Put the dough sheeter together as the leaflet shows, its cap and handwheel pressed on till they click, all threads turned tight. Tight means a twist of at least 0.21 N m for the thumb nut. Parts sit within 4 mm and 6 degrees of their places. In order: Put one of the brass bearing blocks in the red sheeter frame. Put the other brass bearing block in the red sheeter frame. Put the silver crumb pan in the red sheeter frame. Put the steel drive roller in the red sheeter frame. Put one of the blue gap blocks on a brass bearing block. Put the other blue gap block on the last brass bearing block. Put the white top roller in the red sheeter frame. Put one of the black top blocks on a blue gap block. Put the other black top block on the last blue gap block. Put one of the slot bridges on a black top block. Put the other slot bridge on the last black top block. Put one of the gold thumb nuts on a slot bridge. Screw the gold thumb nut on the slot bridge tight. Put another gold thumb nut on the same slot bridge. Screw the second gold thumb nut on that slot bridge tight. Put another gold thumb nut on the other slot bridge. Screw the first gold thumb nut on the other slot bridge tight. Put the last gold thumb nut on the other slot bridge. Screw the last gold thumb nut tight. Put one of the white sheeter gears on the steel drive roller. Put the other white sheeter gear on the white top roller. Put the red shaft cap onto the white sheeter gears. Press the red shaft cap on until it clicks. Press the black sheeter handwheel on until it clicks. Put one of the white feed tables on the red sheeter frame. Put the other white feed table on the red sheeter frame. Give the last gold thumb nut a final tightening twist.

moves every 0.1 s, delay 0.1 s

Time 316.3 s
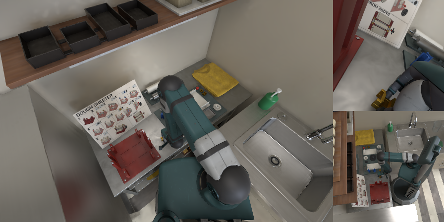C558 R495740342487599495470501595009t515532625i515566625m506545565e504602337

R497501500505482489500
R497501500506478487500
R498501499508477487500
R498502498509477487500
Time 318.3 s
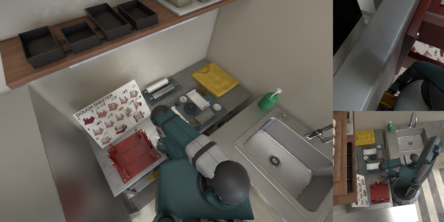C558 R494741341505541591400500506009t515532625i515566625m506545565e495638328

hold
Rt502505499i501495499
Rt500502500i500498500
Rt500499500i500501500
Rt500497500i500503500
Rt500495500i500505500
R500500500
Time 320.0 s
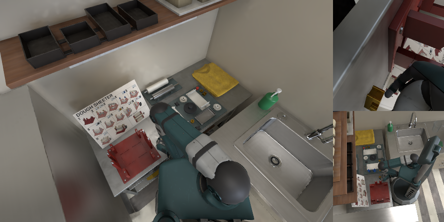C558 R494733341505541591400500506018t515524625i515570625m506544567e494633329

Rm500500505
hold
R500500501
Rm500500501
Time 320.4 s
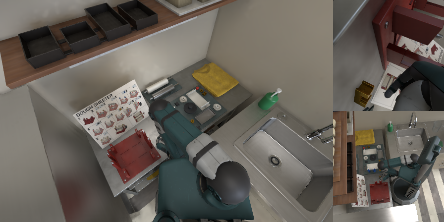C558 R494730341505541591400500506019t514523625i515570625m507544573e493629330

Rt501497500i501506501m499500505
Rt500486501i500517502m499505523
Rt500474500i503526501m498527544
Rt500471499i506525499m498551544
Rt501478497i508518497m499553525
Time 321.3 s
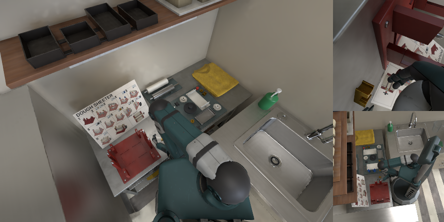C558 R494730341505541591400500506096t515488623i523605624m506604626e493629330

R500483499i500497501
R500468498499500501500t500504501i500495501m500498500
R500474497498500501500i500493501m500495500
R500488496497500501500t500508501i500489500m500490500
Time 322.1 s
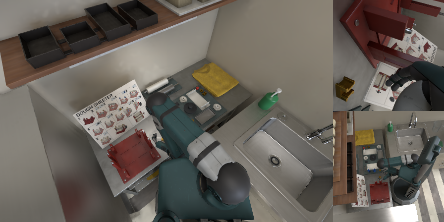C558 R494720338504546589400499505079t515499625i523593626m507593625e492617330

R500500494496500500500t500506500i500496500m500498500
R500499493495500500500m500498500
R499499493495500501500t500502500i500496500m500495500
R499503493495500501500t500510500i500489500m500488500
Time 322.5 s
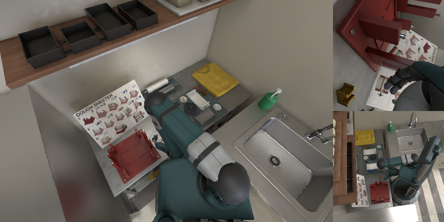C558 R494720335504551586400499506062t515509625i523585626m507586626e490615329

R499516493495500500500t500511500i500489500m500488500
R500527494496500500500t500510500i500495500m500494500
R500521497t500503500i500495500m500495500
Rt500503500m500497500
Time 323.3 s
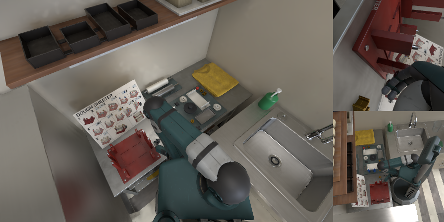C558 R493728332504557582400498506033t515523624i523571625m507571625e489621328

R500519513499503500500
R500521514500503500500
R500518512500503500500
R501513508i499500500
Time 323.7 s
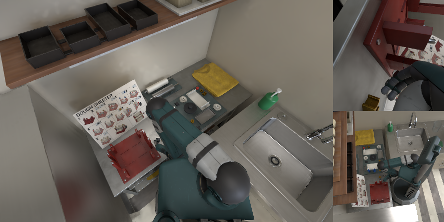C558 R493735337507558581400498509034t515523624i524571625m506571625e491625329

R500509505
R500504503499501500500
hold
R500500500500500500500i501500500
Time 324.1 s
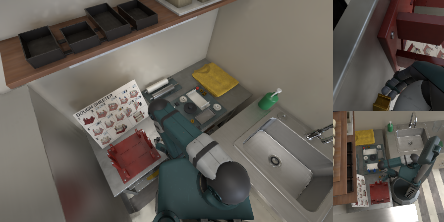C558 R493739339508558581401498512034t515523624i523571625m506571625e493627330

Rt500505500i501496500m500496500
hold
Rt500505500i500495500m500496500
Rt500505500i500495500m500496500
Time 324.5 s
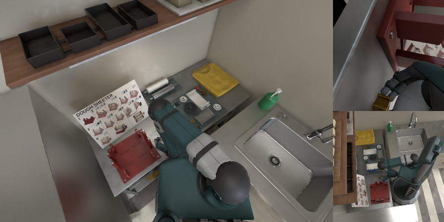C558 R493739340508558581401498512027t515527624i524569625m506568625e493627330

Ri500495500m500496500
Rt500505500i500495500m500496500
Rt500499500i500499500m500496501
Rm500496500
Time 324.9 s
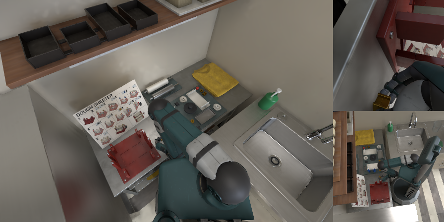C558 R493739340508558581401498512020t515530625i524565626m506563625e493627330

Rm500495500
Rm500494500
Rm500495500
Rm500494500
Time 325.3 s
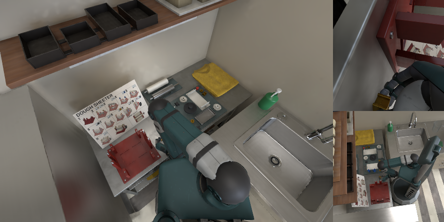C558 R493739339508558581401498512019t515528625i523565626m506558626e493627330

Rt500505499i500497499m500499499
Rt500509498i500495499m500498498
Rt501512497i500495499m499497497
Rt501509498
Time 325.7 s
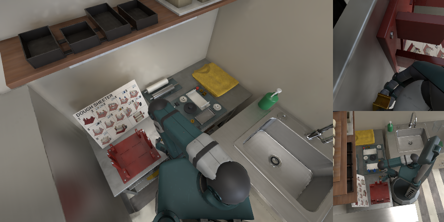C558 R493739339508558581401498512016t515530624i524564625m507557625e493627330

Rt501509498m500495498
hold
hold
Rt500506498m499497498
R500500500t500502500i500499500m500499500
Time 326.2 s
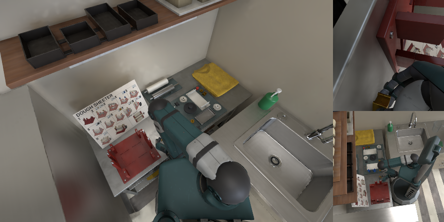C558 R493739340508558581401498512015t515531624i524564626m507556625e493627330

Rt500499500i500501500m500501500
Rt500497500i500504500m500504500
Rt500495500i500506500m500506500
Rt500491500i500510500m500514500
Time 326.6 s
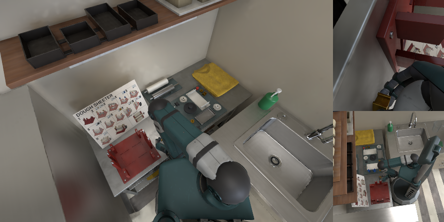C558 R493739339508558581401498512020t515528624i524566625m507559625e493627330

Rt500495500i500509500
R500499500i500507500
R500494496i500499500m500502500
R500488492500498500500i500496500
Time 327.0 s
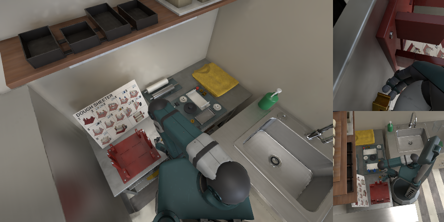C558 R493738339508558581401498511037t515522624i524576626m507571625e493627330

R499484489500498500500
R500484489500498501500i500498500
R500484489500498500500i500499500
R500485490500498500500
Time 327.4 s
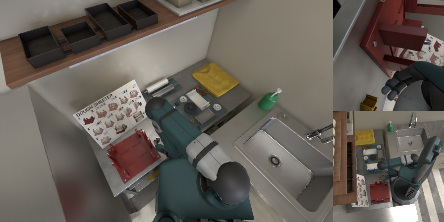C558 R493732335506559581400498509035t515522624i524572626m507571625e491623329

R500490493
R500496497501499500500
hold
R500500500500500500500
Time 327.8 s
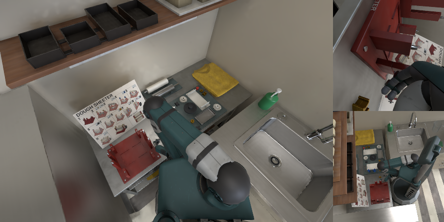C558 R493728332504558581400498506035t515522624i524572625m507571625e489621328

hold
R499500500499501502500
R498500500497502503500
hold
R500500500499501501500
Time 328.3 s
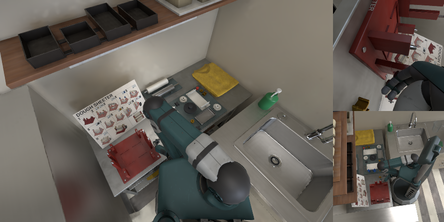C558 R493728332504560580400496508035t515522624i524572625m507571625e489620328

hold
R500500500
R500501501
R500508505500501500500
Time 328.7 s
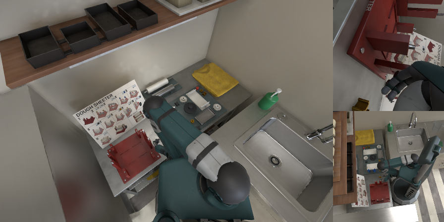C558 R492728332504561579401495509035t515522624i524572625m507571625e489620328

R502517511500503500500
R502521514500503500500
R502519513500503500500
R501514509
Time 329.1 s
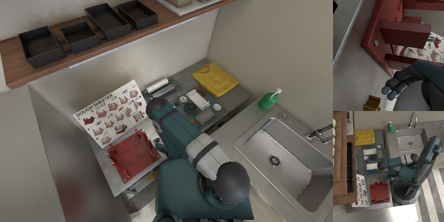C558 R493735337506561579401495512035t515522624i524572625m507571625e491624329

R501510506500501500500
R501505504500501500500
hold
R500500500
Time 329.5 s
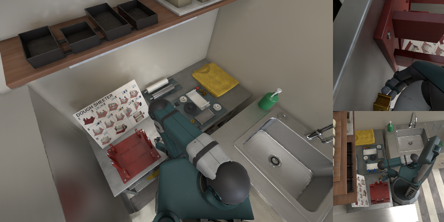C558 R493739339508560579401495514035t515522624i524572625m507571625e493627330

Rt500504500i500496500m500496500
Rt500505500i500495500m500495500
Rt500505500i500494500m500495500
Rt500504500i500494500m500495500
Rt500504500i500494500m500495500
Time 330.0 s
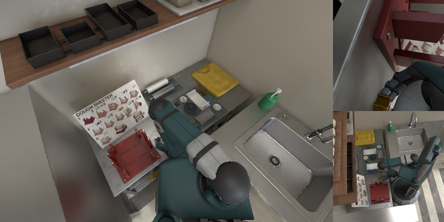C558 R493739339508561579401494514026t515526624i523567626m507567625e493627330

Rt500504500i500494500m500495500
Rt500499500i500498500m500495500
Rm500495500
Rm500494500
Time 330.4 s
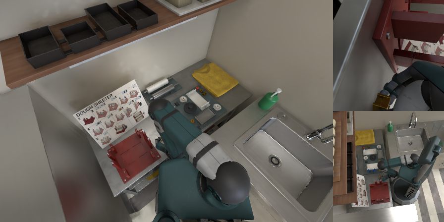C558 R493739339508560579401494514019t515528625i523564626m507560625e493627330

Rm500494500
Rm500494500
Rt500504499i500496499m500499499
Rt501509498i500495498m499499498
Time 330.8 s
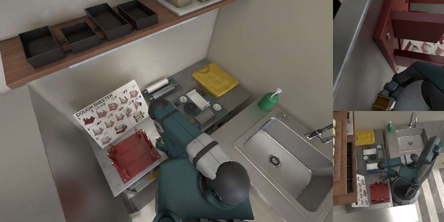C558 R493739339508560579401494514018t515526625i523563626m507554626e493627330

Rt501512497i500494498m499497497
Rm499496498
Rm500495498
Rt501509498
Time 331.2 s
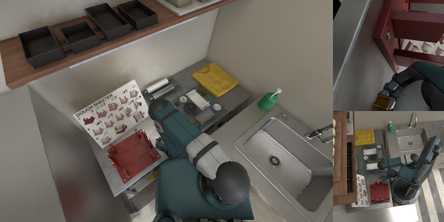C558 R493739339508560579401494514015t515529624i524562625m506555625e493627330

hold
hold
Rt501506499i500497499m500497499
R500500500t500501500i500499500m500499500
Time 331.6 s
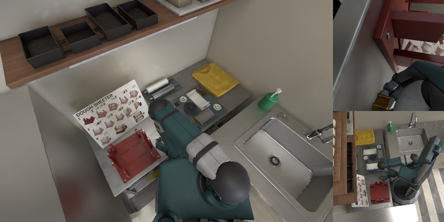C558 R493739339508560579401494514015t515529624i524562625m507555625e493627330

Rt500498500i500502500m500502500
Rt500496500i500504500m500504500
Rt500493500i500508500m500512500
Rt500492500i500510500m500515500
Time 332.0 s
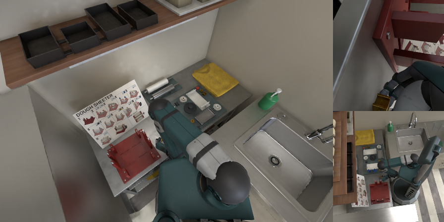C558 R493739339508561579401495514021t515525624i524565625m507558625e493627330

Rt500498500i500509500
Ri500502500
R500497498
R499490494500499500500i500498500
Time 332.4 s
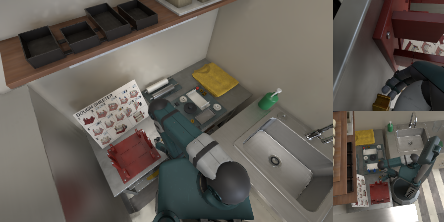C558 R493739339508561579401495514036t515522624i524573625m507572625e493627330

R499485490500498500500
R499484488500497500500
R499484488501497500500
R499484489501497500500
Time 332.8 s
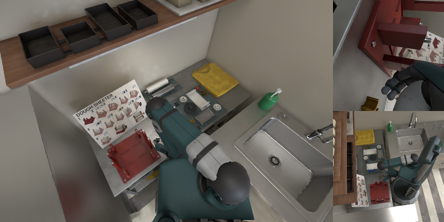C558 R493733335505561579401495511035t515522624i524572625m507572625e491624329

R499487492500498500500
R500494496
hold
hold
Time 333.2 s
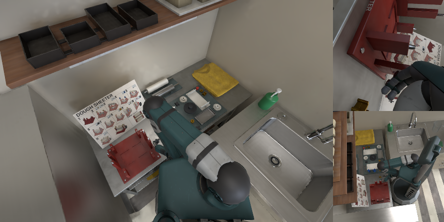C558 R493728332503561580401495508035t515522624i524572625m507572625e489620328

hold
hold
R501500500
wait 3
R501510506500502500500
R502519513500503499500
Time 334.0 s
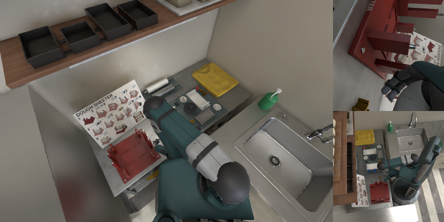C558 R493728332504560580401495509035t515522624i524572625m507572625e489621328

R502521514500503499500
R502518512499503500500
R502514508
R501509505500501500500
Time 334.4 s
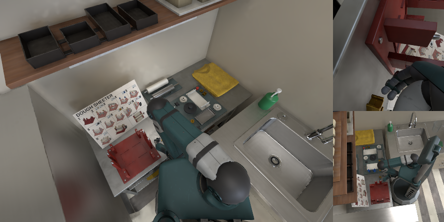C558 R494737338508561579401495513035t515522624i524572625m507572625e492626330

R500504503
R500501501
Rt500505500i500495500m500495500
hold
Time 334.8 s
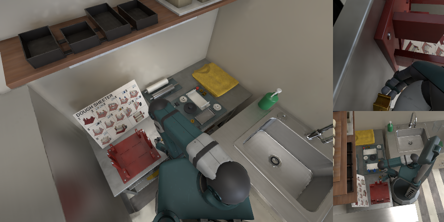C558 R494739339508560579401495514035t515522624i524571625m507572625e493627330

Rt500505500i500495500m500494500
Rt500504500i500495500m500494500
Rt500504500i500494500m500494500
Rt500504500i500494500m500494500
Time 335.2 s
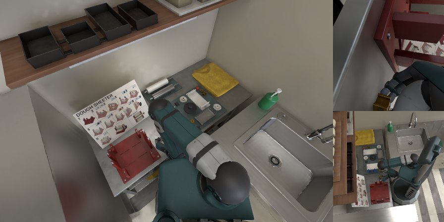C558 R494739339508560579401495514023t515528624i523567626m507565626e493627330

Rt500499500i501498500m500494500
Rt500499500m500494500
Rm500494499
Rt500503499i500497499m500499499
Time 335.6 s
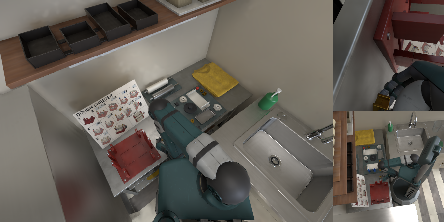C558 R494739339508560579401495514019t515528625i524564626m507558626e493627330

Rt501507499i500495499m499498499
Rt501511497i499493498m499497498
Rm499496498
Rm500495498
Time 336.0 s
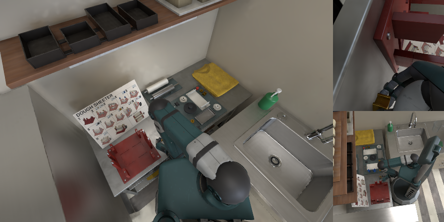C558 R494739339508560579401495514016t515529624i524563626m506556626e493627330

Rt501509498
Ri500493498
hold
Rt501507499i500495499m499496499
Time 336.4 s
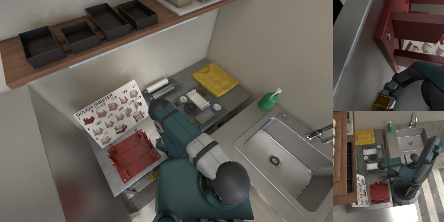C558 R494739339508560579401495514015t515530624i524563626m507556625e493627330

Rt500502500i500498500m500499500
R501500500t500499500i500501500m500501500
Rt500497500i500504500m500504500
R500500500t500496500i499506500m500506500
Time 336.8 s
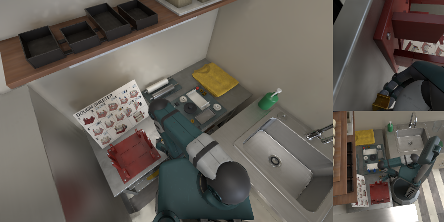C558 R494739339508560579401495514017t515528625i524563626m507556626e493627330

Rt500491500i500510500m500515500
Rt500496500i500506500
hold
Ri500499500m500502500
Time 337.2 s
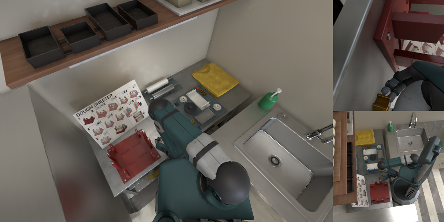C558 R494739339508561579401495514034t514521625i524572626m507569626e493627330

R500499499
R500493495500499500500
R499487491500498500500
R499484489500498500500
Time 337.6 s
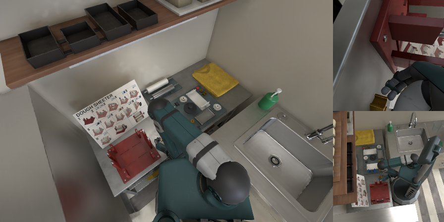C558 R494737337508561579401495513034t515522625i523571626m507571626e493626330

R499484489500498500500
R499484490500497500500
R499485491
R499491494
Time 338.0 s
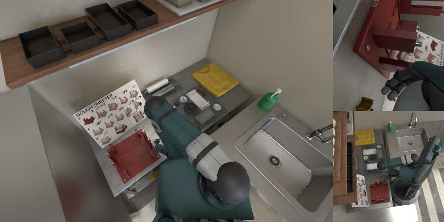C558 R493730333505561579401495509034t515522625i523571626m507571626e490622328

R500497498500499500500
hold
hold
R501500499
R502500499500500500500
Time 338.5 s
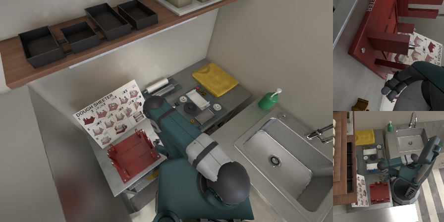C558 R493728332504561579400495508034t515522625i523571626m507571626e489620328

hold
hold
R500500500
hold
R500502501
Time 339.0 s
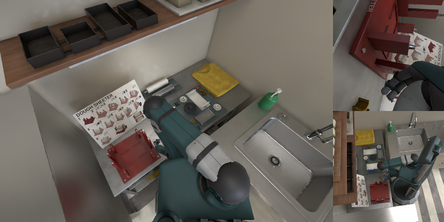C558 R493728332504561579400496509034t515522625i523571626m507571626e489620328

R501510507500502500500
R501519513500503500500
R501521514500503500500
R502518512500503500500
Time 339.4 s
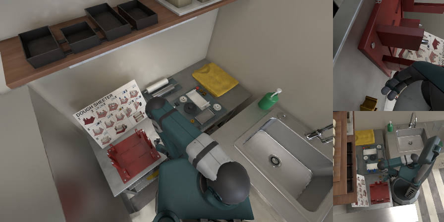C558 R494734335506561579401495511034t515522625i523571626m507571626e491623329

R502513509
R501509505500501500500
R500505503
hold
